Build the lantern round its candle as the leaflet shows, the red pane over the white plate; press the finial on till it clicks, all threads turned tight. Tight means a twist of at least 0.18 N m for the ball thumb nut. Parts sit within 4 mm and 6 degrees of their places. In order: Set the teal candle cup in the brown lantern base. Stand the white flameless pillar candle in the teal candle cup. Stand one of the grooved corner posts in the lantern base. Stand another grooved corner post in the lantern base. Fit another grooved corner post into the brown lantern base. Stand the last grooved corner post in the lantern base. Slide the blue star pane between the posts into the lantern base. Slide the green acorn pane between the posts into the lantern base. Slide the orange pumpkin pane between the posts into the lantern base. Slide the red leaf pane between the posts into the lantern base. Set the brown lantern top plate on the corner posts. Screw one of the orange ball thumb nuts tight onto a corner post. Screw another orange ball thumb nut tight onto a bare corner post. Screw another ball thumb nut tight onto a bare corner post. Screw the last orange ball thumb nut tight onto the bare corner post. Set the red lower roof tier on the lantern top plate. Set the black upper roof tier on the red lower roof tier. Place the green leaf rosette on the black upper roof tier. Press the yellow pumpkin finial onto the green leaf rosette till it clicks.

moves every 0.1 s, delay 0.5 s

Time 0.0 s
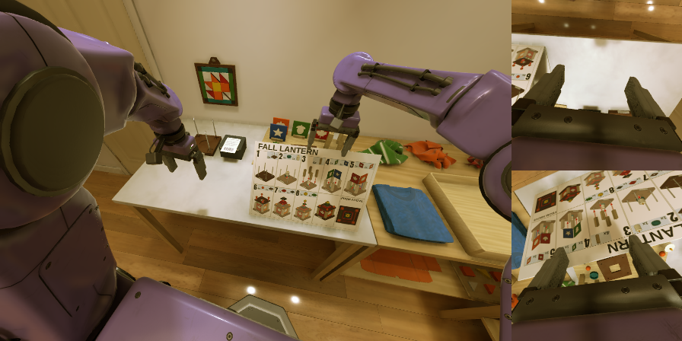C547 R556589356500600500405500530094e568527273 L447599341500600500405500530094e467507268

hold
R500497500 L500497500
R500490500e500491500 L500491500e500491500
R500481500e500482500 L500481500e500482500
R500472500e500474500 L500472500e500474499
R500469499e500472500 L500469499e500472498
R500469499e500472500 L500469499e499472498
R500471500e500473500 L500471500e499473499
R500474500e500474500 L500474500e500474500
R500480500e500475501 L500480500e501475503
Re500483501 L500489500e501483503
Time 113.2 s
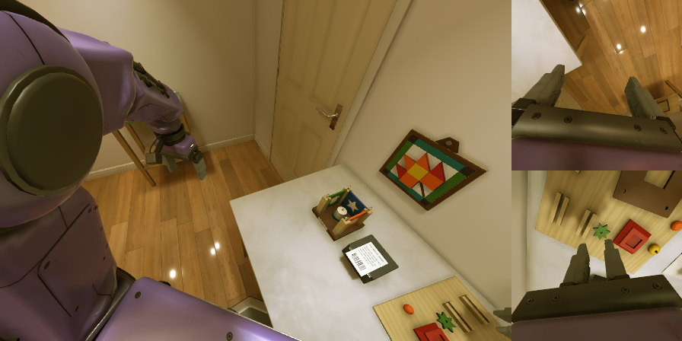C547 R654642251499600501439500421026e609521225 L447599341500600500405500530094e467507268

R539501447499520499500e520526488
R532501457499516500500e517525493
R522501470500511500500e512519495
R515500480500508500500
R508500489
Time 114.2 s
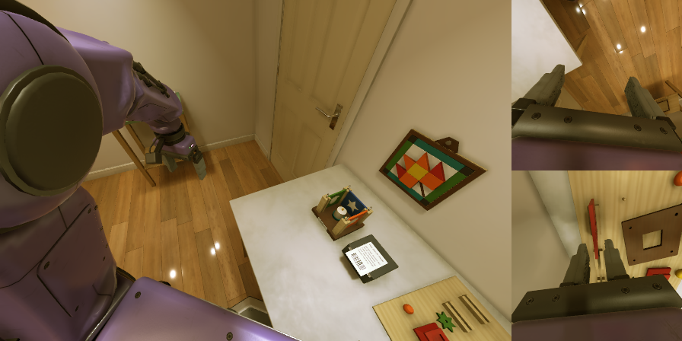C547 R688643206499600501405499468026e623538222 L447598341500600500405500530094e467507268

R500529501499506499500
R499535500500506500500
R500530500500503500500
R500518500
hold
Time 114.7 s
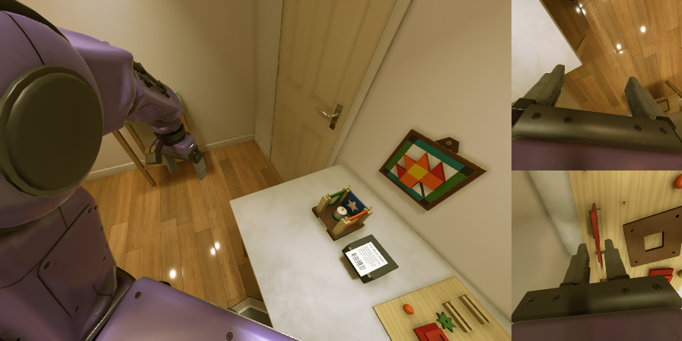C547 R689643205500600500405500469026e623538221 L447599341500600500405500530094e467507268

hold
R499500500
hold
hold
R500500500500500500474
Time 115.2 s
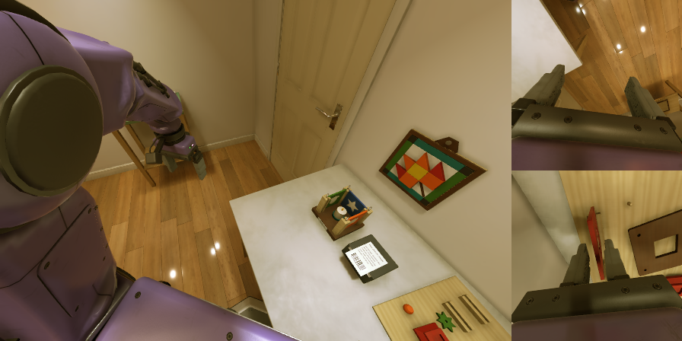C547 R689654205500600500403500475026e626545221 L447598341500600500405500530094e467507268

R500500500
hold
hold
R500493500
R500482500
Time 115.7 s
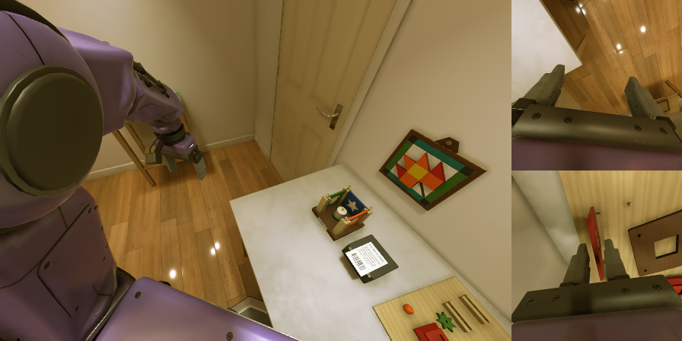C547 R689655205500600500403500475026e626545221 L447598341500600500405500530094e467507268

R496471505
R489464512
R477466526
R465472541500499500500
R455479554
R450483560e464466536
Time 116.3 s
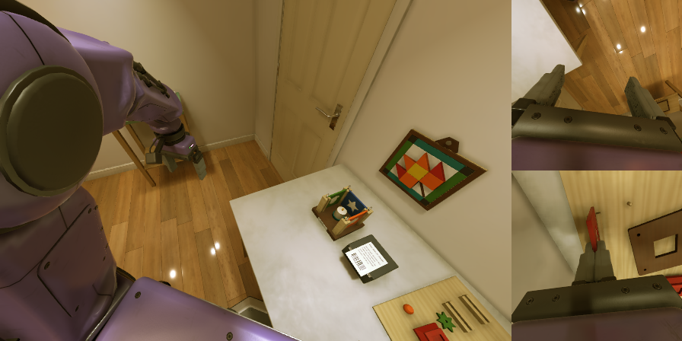C547 R689653205500600500403500475005e626544221 L447598341500600500405500530094e467507268

R448485562500499501500e461470537
R448485561500498501500e459474535
R447485561e457477532
R447485561e455479530
R447485561500499501500e454482528
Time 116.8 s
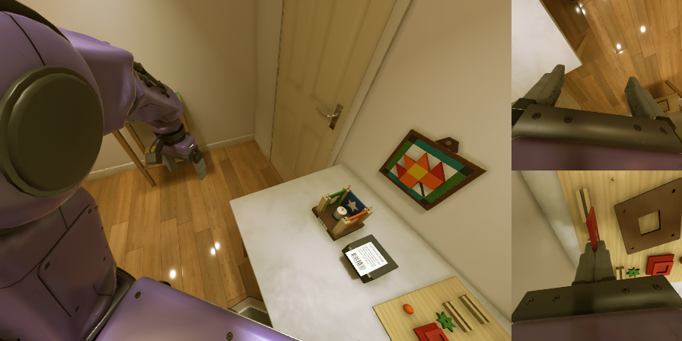C547 R679640217501600500403501474005e616529229 L447598341500600500405500530094e467507268

R448485561e453486525
R448485562501498501500e452489523
R448485562
R448485562501498501500
R447485561
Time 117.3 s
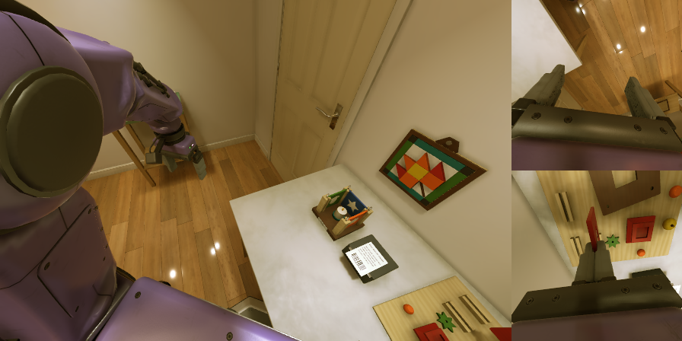C547 R657633243501600499404501473005e598518244 L447598341500600500405500530094e467507268

R447485561
R448485561500499501500e455503513
R448485562500498501500e457505512
R448486562e469503505
R447485562500498501500e486499497
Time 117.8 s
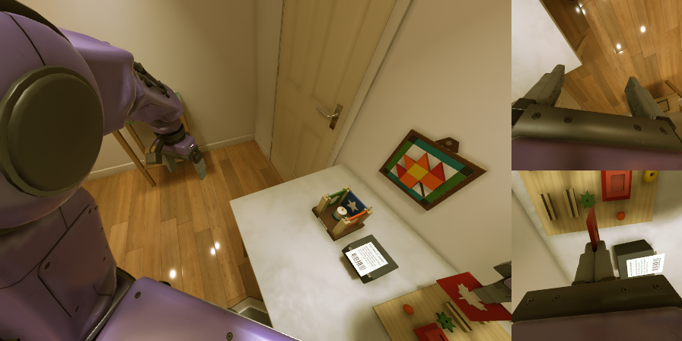C547 R636627269501600500404501471005e577513254 L447599341500600500405500530094e467507268

R447485562501497501500e498497495
R448484562501497501500e503499499
R448486562e505503505
R448488563e507508512
R447492563e509512517
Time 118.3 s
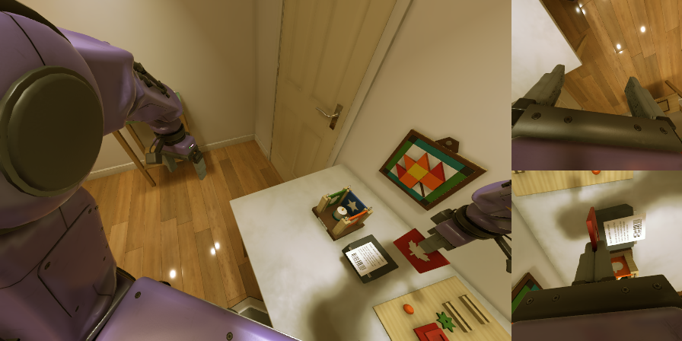C547 R614620295501600499405501469005e558513259 L447599341500600500405500530094e467507268

R452494557e508514520
R460496547e505515519
R473497533e503512515
R485499518e502507508
hold
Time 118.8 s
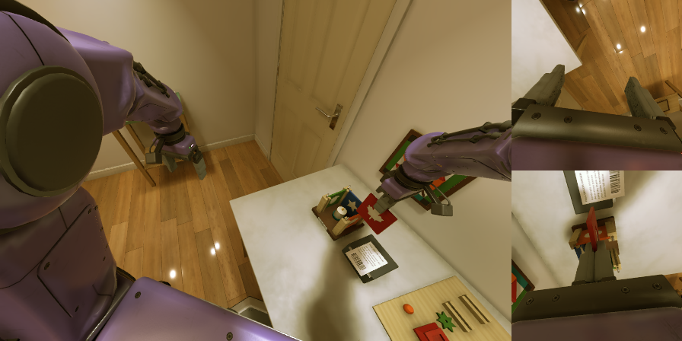C547 R592614321501600499406500466005e558514260 L447598341500600500405500530094e467507268

hold
hold
hold
R502509495500497500500
R504519490499495500500
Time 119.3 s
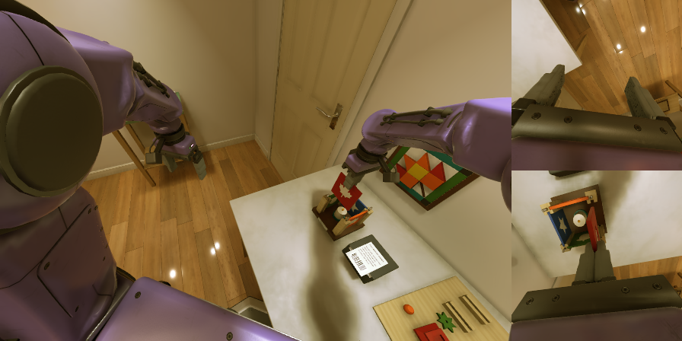C547 R577613339501600499406500466005e560519267 L447598341500600500405500530094e467507268

R504528490499495500500
R503531494
R501526498
R500519500
R500510500
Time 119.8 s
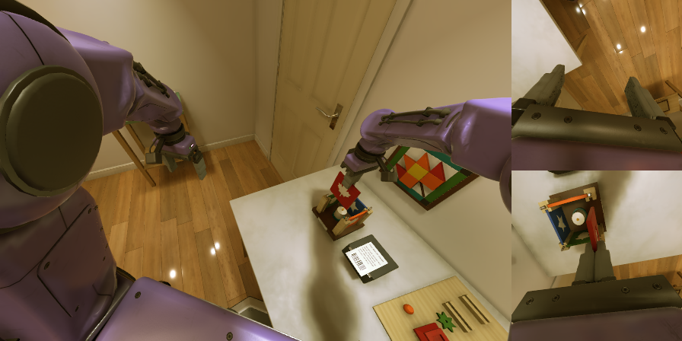C547 R576613339500600500406500465005e560519267 L447598341500600500405500530094e467507268

hold
hold
hold
hold
hold
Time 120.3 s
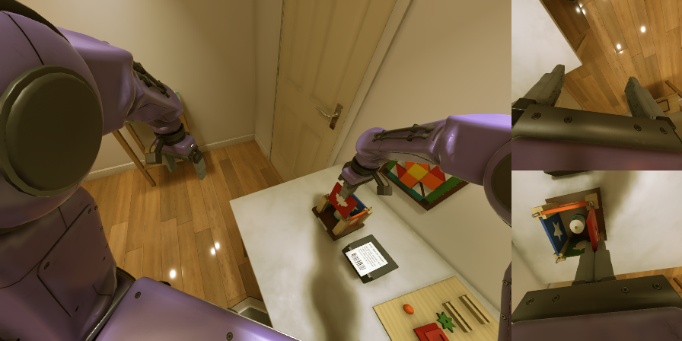C547 R577624337500600499408500461005e561522270 L447598341500600500405500530094e467507268

R499510500
R500522500
R500536500
R500544501
R500548500
R500547500
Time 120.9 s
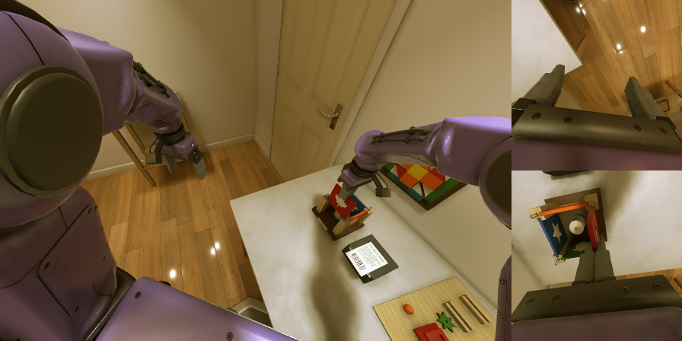C547 R577626337500600499408500461005e562523270 L447598341500600500405500530094e467507268

R500538499
R500526499
R500513500
hold
hold
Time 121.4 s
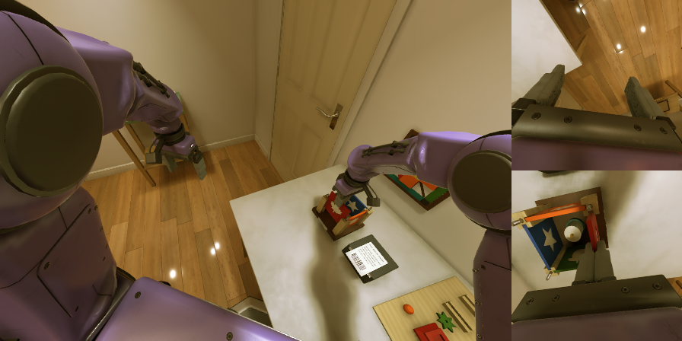C547 R577640337500600499408500461005e563530276 L447598341500600500405500530094e467507268

hold
hold
R500503500500500500540
R500503500500500500540
R500502500500500500540
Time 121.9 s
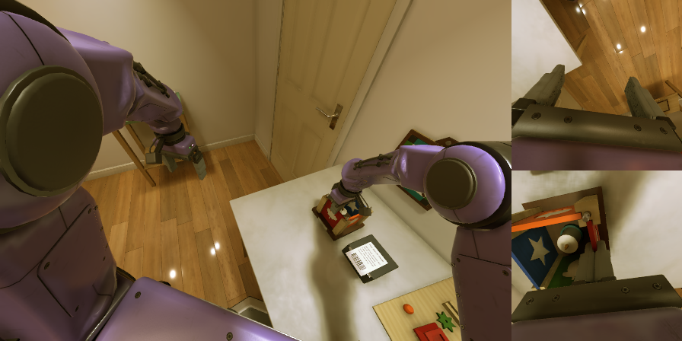C547 R577650337500600499408500461005e564536281 L447598341500600500405500530094e467507268

R500499500500500500519
hold
hold
hold
hold
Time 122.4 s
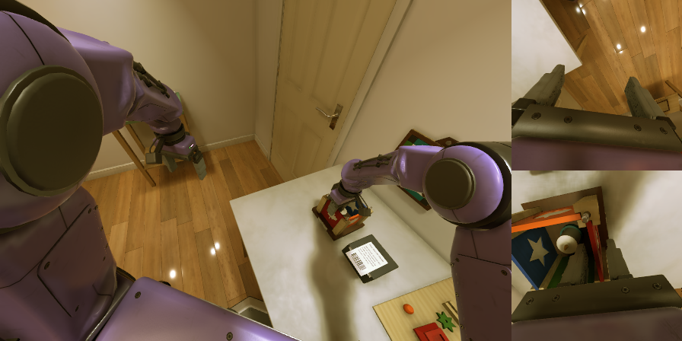C547 R577651337500600499408500461045e564536281 L447598341500600500405500530094e467507268

R501485499
R503469496
R512457482
R522457465500499500500e506461467
R533471449e513463465
R539488440500498500500e519471467
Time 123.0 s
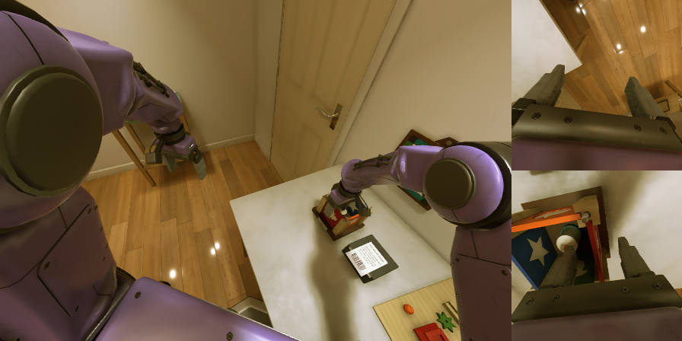C547 R577651337500600499408500461064e564536280 L447598341500600500405500530094e467507268

R543505436e526480472
R543515436e530487476
R543519436499499500500e532492479
R542519435499498500500e534495480
R542519435e535497479
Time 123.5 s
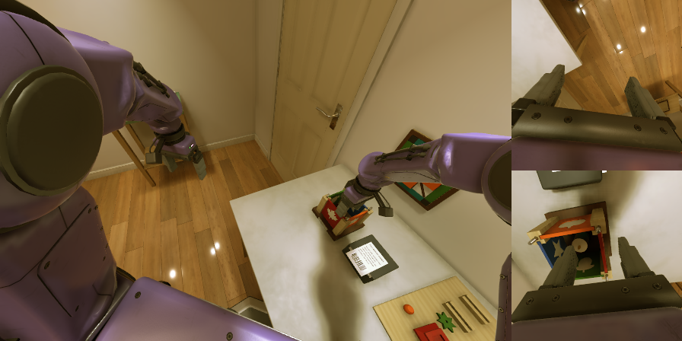C547 R584636328501600500408501461064e566523270 L447599341500600500405500530094e467507268

R542519435500498500500e537500478
R542519435e538503476
R542519435e539505474
R542520435499499499500e539508472
R542520435499498499500e538510469
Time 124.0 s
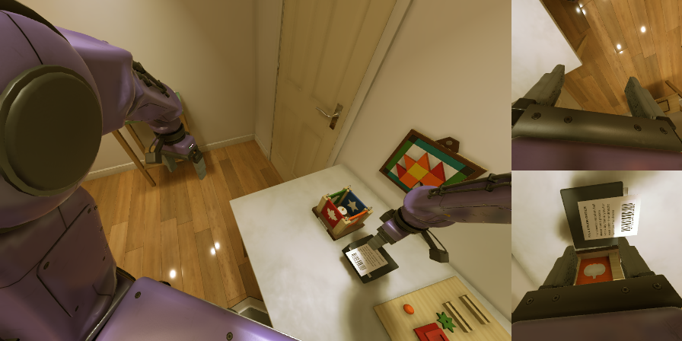C547 R602641301500600500409500459064e579517259 L447598341500600500405500530094e467507268

R540519434e536512466
R536519432499498499500e534513463
R529519429499498499500e529512460
R520519426499497499500e525512457
R512519424e521512455
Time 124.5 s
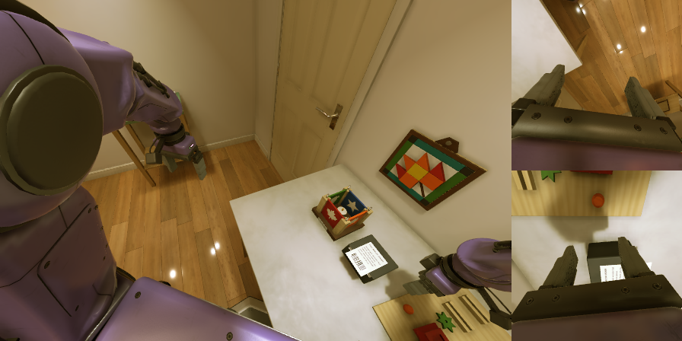C547 R620649273500600501410500457064e596518248 L447599341500600500405500530094e467507268

R507518424500498499500e517512454
R504517427
R503515432e509512463
R503513442e507511476
R503510453e506509488
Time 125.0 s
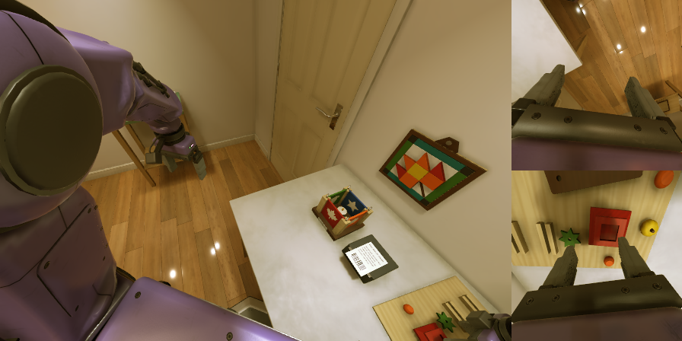C547 R634657244500600500411500454064e610523231 L447598341500600500405500530094e467507268

R503507468e505507495
R502503483e503504499
R501501493e501501501
R500500498499500500500e500500501
Re500500501
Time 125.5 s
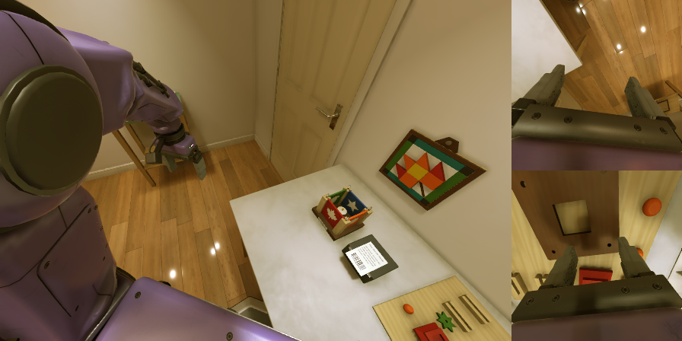C547 R636665215500600501412501452064e616528213 L447598341500600500405500530094e467507268

hold
hold
R499511500500502500500
R499521501500505500500
R498526501
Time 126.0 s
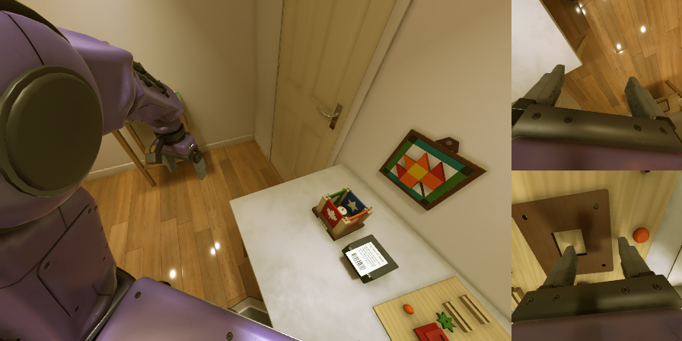C547 R636666207500600500412501452064e617530211 L447598341500600500405500530094e467507268

R500522501
R500513500
hold
hold
R499500500
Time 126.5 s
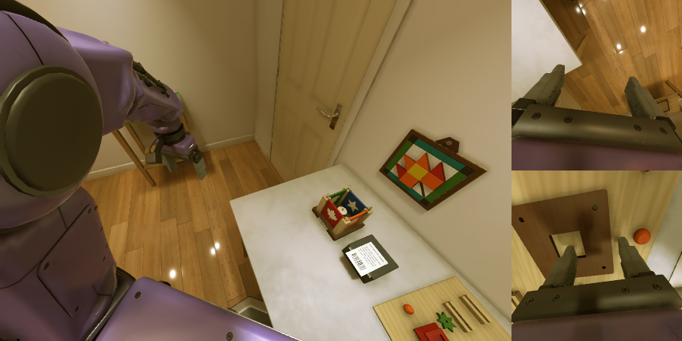C547 R636669207500600500411500454064e619532211 L447598341500600500405500530094e467507268

hold
hold
R500500500500500500460
R500500500500500500460
R500500500500500500460
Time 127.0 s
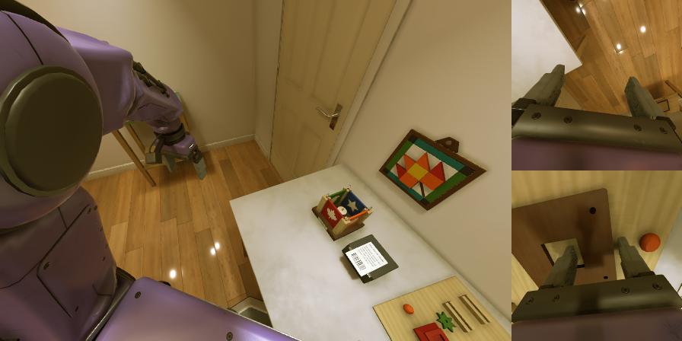C547 R636675207500600500410500456064e622537210 L447598341500600500405500530094e467507268

R500500500500500500490
R500493500500500500490
R500480500500500500490
R500467509
R499459524
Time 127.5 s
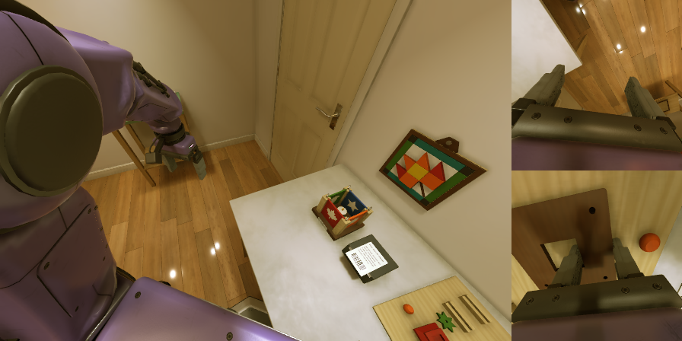C547 R636675207500600500410500456048e622537210 L447598341500600500405500530094e467507268

R499460544500501500500
R498468560
R497476571500501501500
R496480575501501501500
R493480576501502501500e471489554
